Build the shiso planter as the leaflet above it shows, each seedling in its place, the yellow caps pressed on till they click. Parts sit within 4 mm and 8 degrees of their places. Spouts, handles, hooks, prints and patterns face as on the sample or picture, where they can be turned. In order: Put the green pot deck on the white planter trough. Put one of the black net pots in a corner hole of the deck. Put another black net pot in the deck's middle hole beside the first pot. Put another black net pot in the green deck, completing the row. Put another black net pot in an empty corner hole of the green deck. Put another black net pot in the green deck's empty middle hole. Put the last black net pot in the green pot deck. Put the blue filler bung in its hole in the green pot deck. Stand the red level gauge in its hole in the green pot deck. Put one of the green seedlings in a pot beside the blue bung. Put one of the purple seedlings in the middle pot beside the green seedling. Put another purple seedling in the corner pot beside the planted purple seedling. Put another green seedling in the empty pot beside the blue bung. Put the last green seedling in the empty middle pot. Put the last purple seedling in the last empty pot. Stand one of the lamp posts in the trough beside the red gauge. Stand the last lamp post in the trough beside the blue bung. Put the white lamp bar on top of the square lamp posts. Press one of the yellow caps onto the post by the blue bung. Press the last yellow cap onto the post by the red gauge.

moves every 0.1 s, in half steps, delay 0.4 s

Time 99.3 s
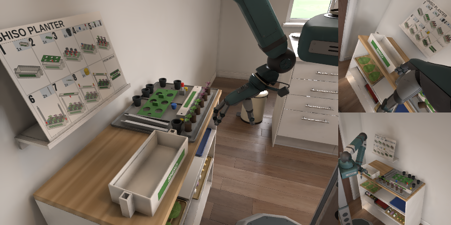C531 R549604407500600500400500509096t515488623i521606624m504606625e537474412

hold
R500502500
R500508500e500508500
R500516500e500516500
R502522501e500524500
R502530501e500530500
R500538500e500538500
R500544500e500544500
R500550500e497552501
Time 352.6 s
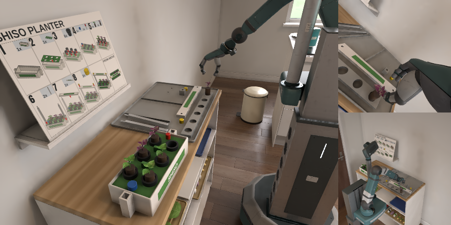C531 R548607534492600503407491534044t515517624i521577625m504577625e644501503

R501522498
R501532498
R500536500
R500528500
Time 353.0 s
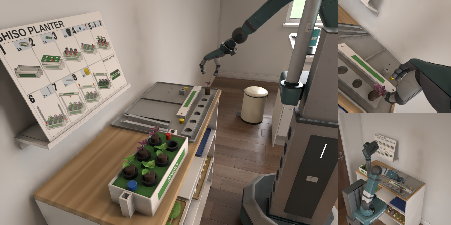C531 R548608535492600503407491535044t515517624i521577625m504577625e644501503

R500516500
R501508498
hold
hold
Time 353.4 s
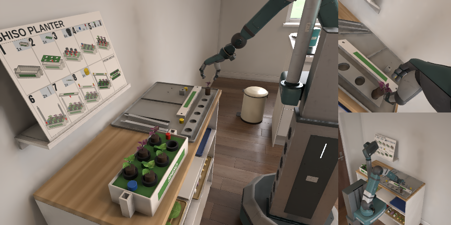C531 R548615535492600503407491535044t515517624i521577625m504577625e640503505

hold
R497510501
R497522501
R497536501
R498546499
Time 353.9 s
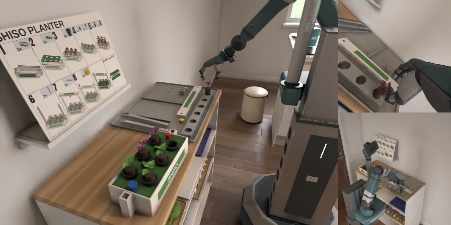C531 R548616534492600503407491535044t515517624i521577625m504577625e639504505

R498546499
R500538500t500505500i500496500m500495500
R500526500
R500514500i500496500m500495500
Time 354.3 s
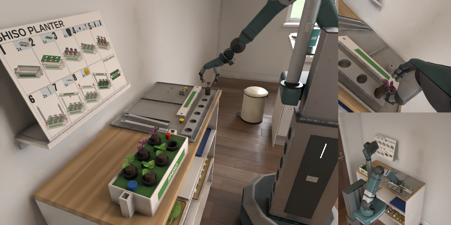C531 R548622535492600503407491535044t515517624i521577625m504577625e634507507

R500506500t500500501i500499500m501500500
Rt500503500i500498500m500499500
Rt500502500i500497500m500498500
Rt500505500i500496500m500495500
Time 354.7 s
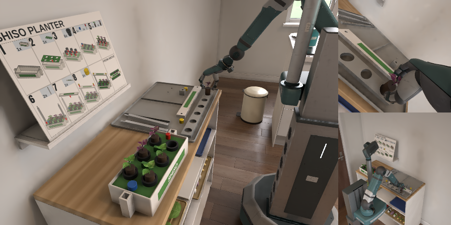C531 R547629535492600503407491535038t515520624i521574625m504573625e631510508

Rt500504500i500496500m500495500
Rt500504500i500496500m500495500
Rt500504500i500496500m500495500
Rt500499500i500496500m500495500
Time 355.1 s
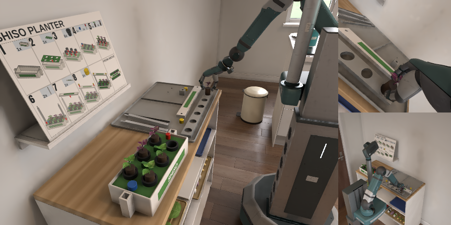C531 R547630535492600503407491535033t515523624i521571625m504571625e630510508

Rt500503499i500499499m500499499
Rt500506498i500499499
hold
Rt500506499i500497500m500498500
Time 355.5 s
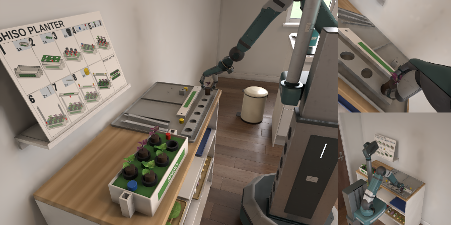C531 R547630535492600503407491535025t515526624i521567625m504566626e630510508

hold
hold
Rt500503500i499498500m500498499
hold
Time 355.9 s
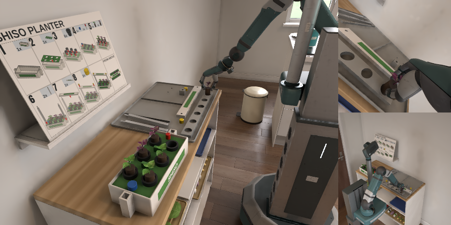C531 R547630535492600503407491535024t515527624i521567625m504566625e630510508

R500494500
R500484500
R503466499
R503444499t501505499i500497499m500498500
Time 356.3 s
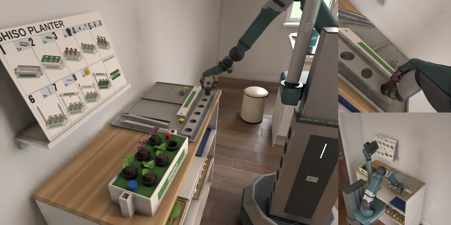C531 R547630535492600503407491535023t515527624i521566625m504565625e630510508

R500426500
R500414500
R500414500
R500424500
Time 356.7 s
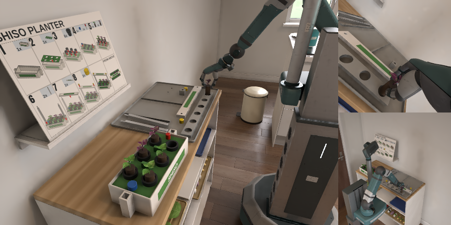C531 R548625535492600503407491535023t515527624i521566626m504565625e633508507

R500438500
R500450500
R500464500
R500476500
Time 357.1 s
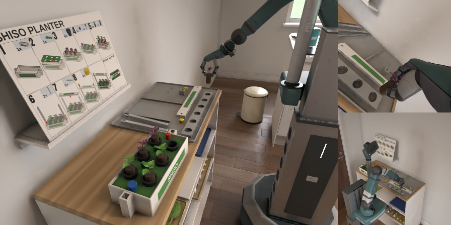C531 R547607535491600503407491535022t515528624i521565625m504564626e643501503

R500490500
R500496500
R500498500
hold
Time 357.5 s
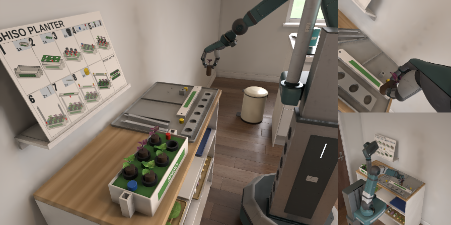C531 R548597535492600503407491535022t515528624i521565625m504564626e649498501

Rt499504499
hold
hold
B498500500
B493500500
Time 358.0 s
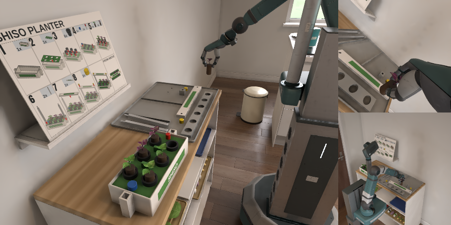C531 R547596535492600503407491535022t515528624i521565625m504564626e649498501

B486500499
B478500499
B471500498
B464500497
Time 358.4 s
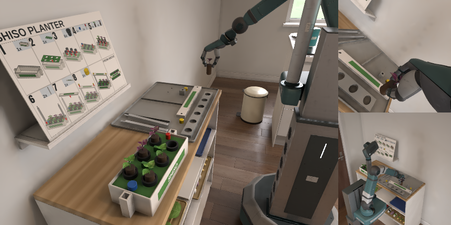C531 R547596535492600503407491535021t514528624i521565625m504564626e649498501

B458500496
B452500496
B447500496
B442500496
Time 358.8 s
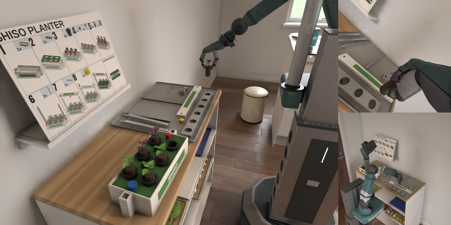C531 R544596527492600503407491535021t514528624i521565625m504564626e646498493

B437500496
B434500496
Rt501504500m500498499 B432500495
B430501495
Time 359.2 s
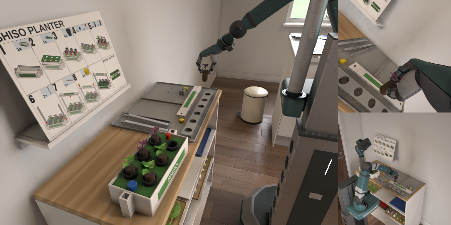C531 R538596509492600503407491536021t514528624i521565625m504564626e640498474

B429501495
B428500497
B428500497
B430500495
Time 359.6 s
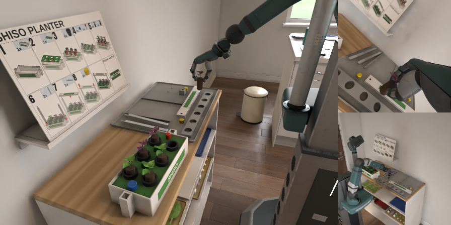C531 R528596484492600503407491537021t514528624i521565625m504564626e630498448

B432500495
B435500496
B438500496
B443500496
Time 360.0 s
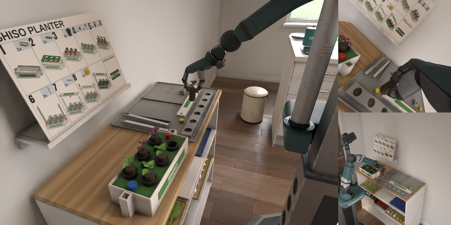C531 R517596456492600503408491538021t515528625i521565625m504564625e618498419

B448500496
B453500496
B459500497
B466500498
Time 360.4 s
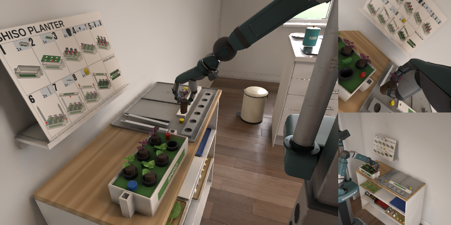C531 R507596431492600504408491539021t515528625i521565625m504564625e608498393

B473500498
B480500498
B487500499
B494500500
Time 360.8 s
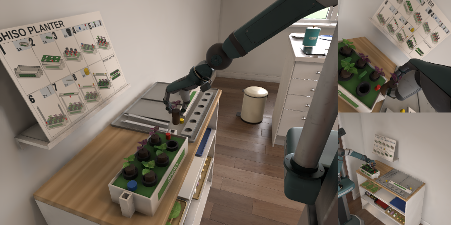C531 R500596413492600504409491540021t515528625i521565625m504564625e600498374

hold
hold
hold
hold
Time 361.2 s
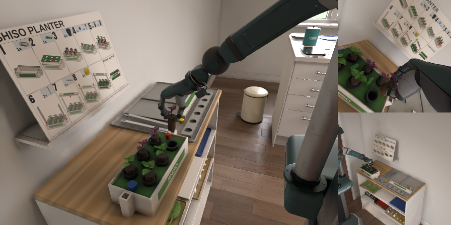C531 R496596405492600504409491541021t515528625i521565625m504564625e596498365

R499508497 B500500500
R498518495500498500500
R496532492
R496542492
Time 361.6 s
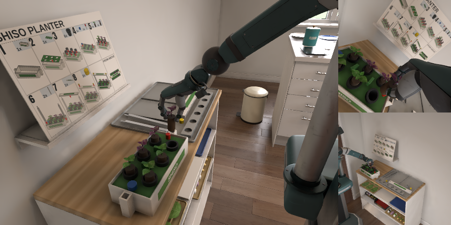C531 R496596405492600504409491541021t515528625i521565625m504564625e596498365

R498542495
R499536497
R500524500
R500512500
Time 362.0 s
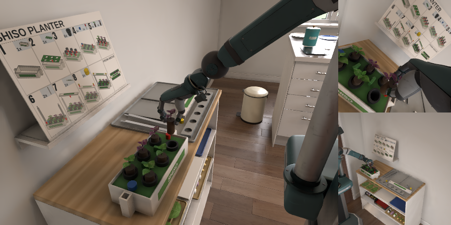C531 R496601404492600504409491540021t515528625i521565625m504564625e592500366

R500506500
hold
hold
hold
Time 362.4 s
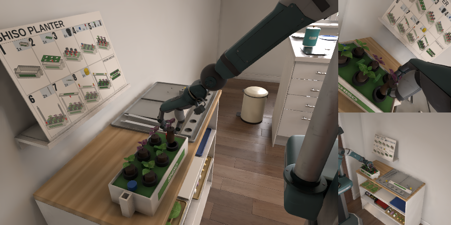C531 R495608404492600503409491540021t515528625i521565625m504564625e590501367

R504504499
R507510498
R504512499
R502514501
R502522501
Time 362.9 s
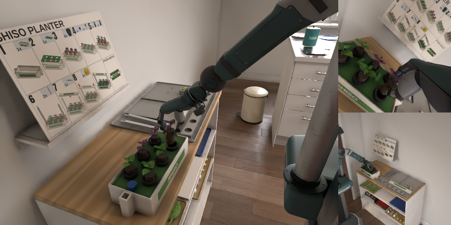C531 R495609404492600503409491540021t515528625i521565625m504564625e589502368

R502532501
R501534503
R501532503
R502524501
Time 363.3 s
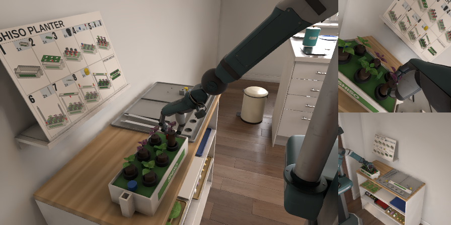C531 R496611404492600503409491540021t515528625i521565625m504564625e588502368

R502514501
hold
hold
hold
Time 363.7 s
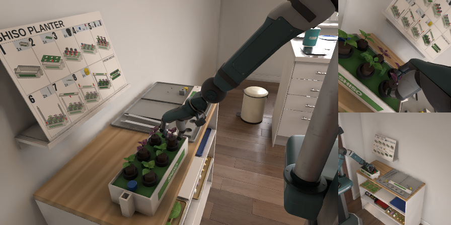C531 R496618404492600504409491540021t515528625i521565625m504564625e584505370

R501500498t500502499i500499500m500499500
Rt501500500i500499500m500499500
Rt500498500i500502500m500502500
Rt500496500i500504500m500505500
Rt500494500i500507500m500507500
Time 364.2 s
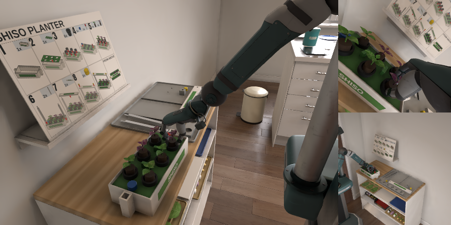C531 R496620404492600504409491540021t515528625i521565625m504564625e583505370

Rt500496500i500504500m500505500
Rt500499500i500501500
hold
hold
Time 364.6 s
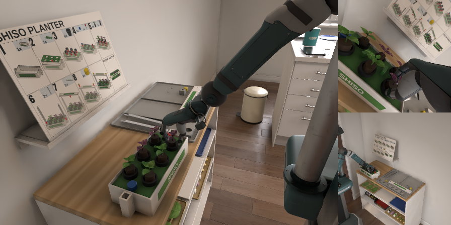C531 R496620404492600504409491540025t515526625i521567625m504566625e583505370

hold
R500492500
R500482500
R502468501
R502460501
R500460500
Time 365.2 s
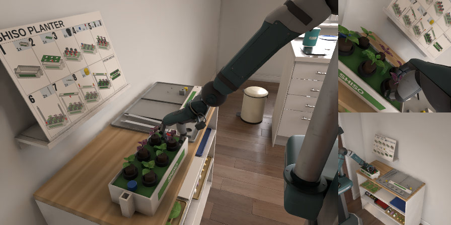C531 R496620404492600504409491540033t515523625i521570625m504571625e583505370

R500466500
R500478500
R500486500
hold
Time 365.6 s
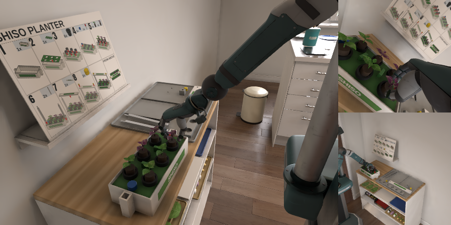C531 R497614404492600504409491540033t515523625i521570625m504571625e587503369

hold
hold
Rt500499500i500502501m500499500
Rt500492501i499511502m500491494
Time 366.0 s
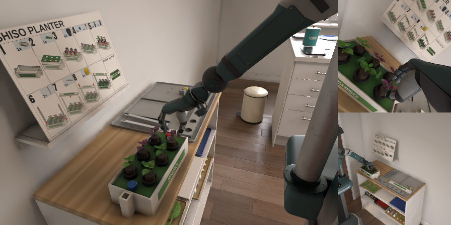C531 R497608404492600504409491540033t515523625i521570625m504571625e590501367

Rt500480501i497521501m501480479
Rt500473500i495529498m502475461
Rt500474498m502484459
Rt500483497i497514497m501495475
Rm500498490
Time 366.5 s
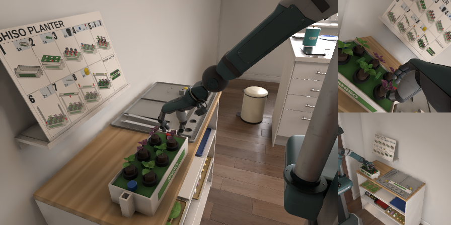C531 R497609404492600504409491540037t515519625i520577627m504565622e590501367

Rt500496499m500499495
Ri500501500
hold
R499496502
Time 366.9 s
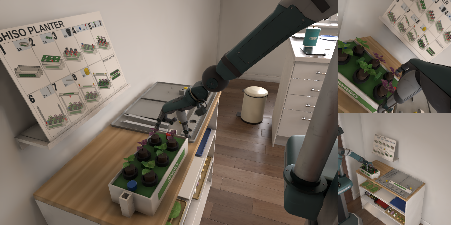C531 R497609404492600504409491540070t515489624i515605624m506544578e590501367

R499488504t500501500i500499500
R495486515500502500500t500511501i500488501
R489488530500506500500t500515501i500487501
R483496541500506500500t500515501i500489500
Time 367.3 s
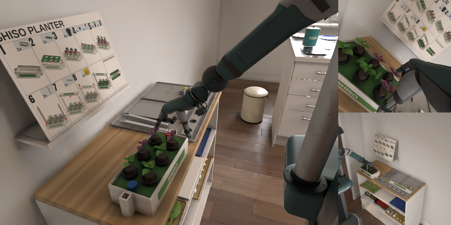C531 R497609404492600504409491540071t515488623i515605624m506543575e590501367

R485502543500506500500t500513500i500490499
R486506540500506500500t500513500i500488500
R489506532t500513500i500488500
R492504523500502500500t500512500i500487500
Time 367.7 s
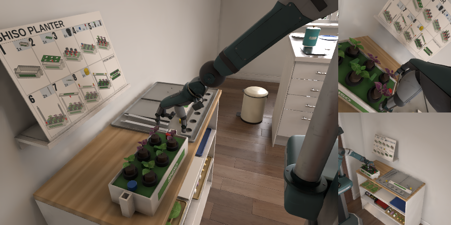C531 R494606410492600504410491543050t515502624i515591625m506543575e589502369

R497502514500502500500t500510500i500488500
R499500508t500508500i500495500
Rt500502500i500496500
Rt500503500
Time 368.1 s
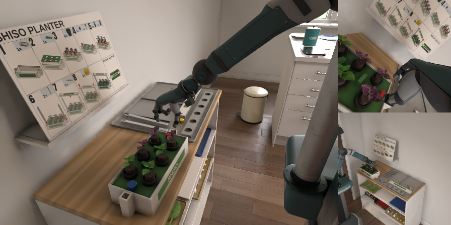C531 R491607416492600504411491545031t515515624i515579625m506543575e586504372

Rt500502499i500495499m500500499
Rt500501500i500499500m500501500
Rt500504499i500496499m500500499
Rt500499500i500501500m500500501
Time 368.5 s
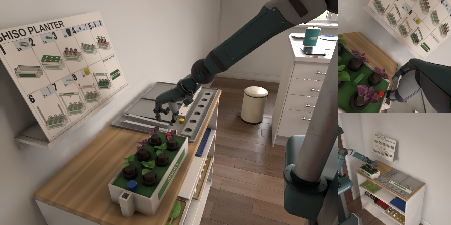C531 R491607418492600504412491546019t515523624i515570625m506543574e585505373

Rt500503499i500497499m500500499 B503500500
Rt500499501i499502501m500500501 B511500501
B521500503
B532500506
R501500503 B541500507
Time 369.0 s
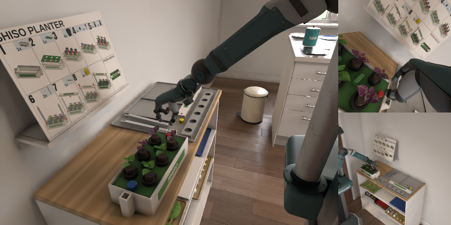C531 R491607418492600504412491546014t515526624i516567625m506543574e585505373

B550500509
B556501510
B561501511
B565501509
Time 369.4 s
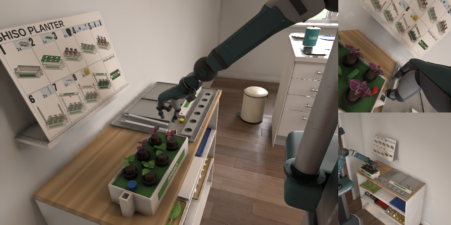C531 R494607424492600504411491545016t515525625i515569626m506543574e588505380

B567501509
B568501510
B565500509
B562500508
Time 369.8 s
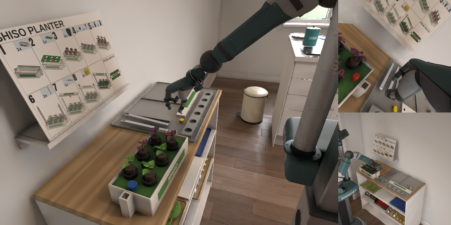C531 R501607442492600504410491543016t515525625i515570626m506543574e596505401

B557500510
B550501510
B541500507
B532500504
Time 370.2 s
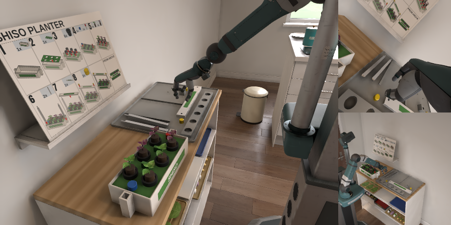C531 R510607469492600503409491540016t515525625i515570626m506543574e608505433

B523500503
B513500502
B506500503
B509500511
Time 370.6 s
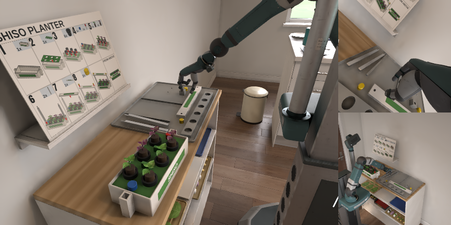C531 R515607485492600503408491538016t515525625i515570626m506543574e613505450

B519501523
B530501535
R501500503 B540502544
B548502554
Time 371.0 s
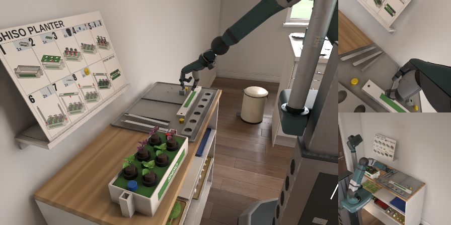C531 R516607489492600503407491537016t515525625i515570626m506543574e614505454

B555503562
R500500500 B560504569
B564504573
B566505575
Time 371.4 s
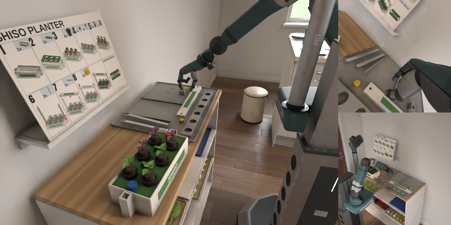C531 R514607486492600503404491528016t515525625i515570626m506543574e615505461

B567505577
B567505575
B563504570
B559504567
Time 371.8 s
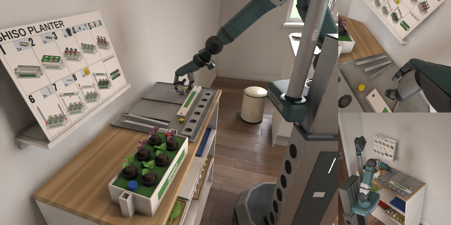C531 R509607481491600501401491507016t515525625i515570626m506543574e613505478

B553504561
B546503552
R500500500 B537502540
R500500500 B528502530
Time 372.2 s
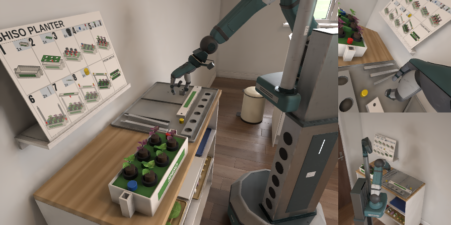C531 R505607476492600499402491485016t515525625i515570626m506543574e607505496

B518501520
B508501508
R500500500
hold
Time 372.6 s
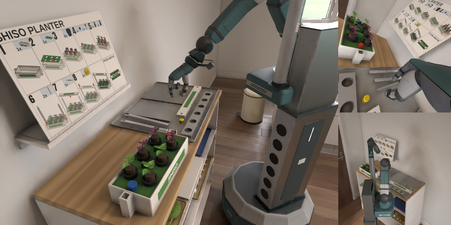C531 R503607471492600497405491469016t515525625i515570626m506543574e601505507

hold
hold
hold
R502498501
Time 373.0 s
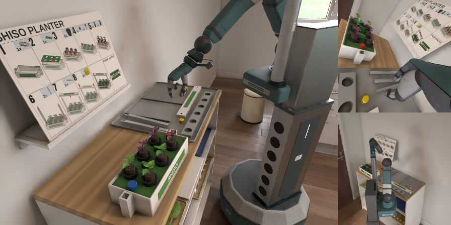C531 R502607471492600497406491466016t515525625i515570626m506543574e599505510

hold
hold
hold
R496502499502498501500
